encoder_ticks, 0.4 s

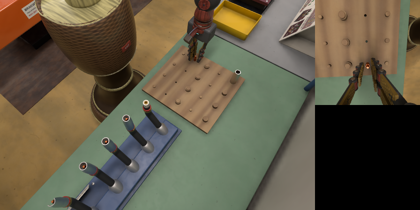R joints -13 17 44 96 0 23 -74, 502 110 26, -1 0 -100, -100 5 1, 21. Torso joints 266. Camera 719 -423 711, -29 33 -90, 82 58 -5
1899,2246,2543,3143,2048,2311,1206,21,266

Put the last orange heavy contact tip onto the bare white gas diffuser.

1900,2247,2547,3144,2049,2302,1205,21,266
